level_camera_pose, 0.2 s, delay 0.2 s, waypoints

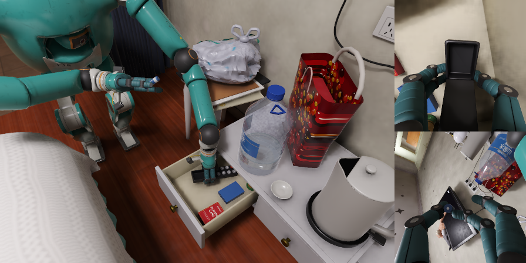R -133 410 574, 94 -11 -31, 31 60 73, 25, tips 0 -31 147, 12 29 147, -12 -8 135. L 23 855 568, -4 100 -2, -24 1 97, 43, tips 0 31 145, 12 -30 146, -12 -30 146. Camera 1086, -1 72 69, 100 2 0
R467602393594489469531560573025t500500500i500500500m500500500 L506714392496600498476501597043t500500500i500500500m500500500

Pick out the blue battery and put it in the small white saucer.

R467602393594489469531560574009t500511498m500488491 L508717393501600499476501597030t500466486i500526491m500526492
